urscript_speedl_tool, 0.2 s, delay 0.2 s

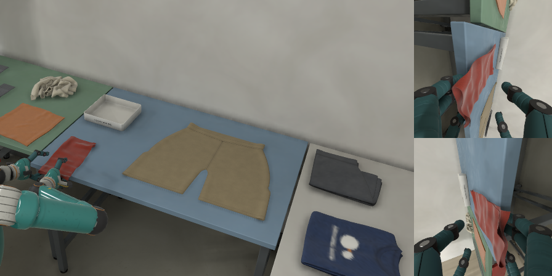R -484 1253 1384, 11 33 94, -10 94 -32, 65, tips 0 -42 145, 12 41 147, -12 40 146. L -571 1255 1417, 51 34 79, 11 -94 33, 65, tips 0 42 146, 12 -41 146, -12 -41 147. Base. Camera 2093, 5 60 80, 100 -9 0

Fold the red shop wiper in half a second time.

speedl(in_tool([-0.001, 0.007, 0.005, 0.00, 0.00, 0.00]), a=5) # right
rq_move(152) # right
set_thumb([0.000, 0.015, 0.000]) # right
set_index([0.000, -0.014, 0.000]) # right
set_middle([0.000, -0.014, 0.000]) # right
speedl(in_tool([0.001, -0.008, 0.003, 0.00, 0.00, 0.00]), a=5) # left
rq_move(152) # left
set_thumb([0.000, -0.015, 0.000]) # left
set_index([0.000, 0.014, 0.000]) # left
set_middle([0.000, 0.014, 0.000]) # left
set_base([0.000, 0.000, 0.00])
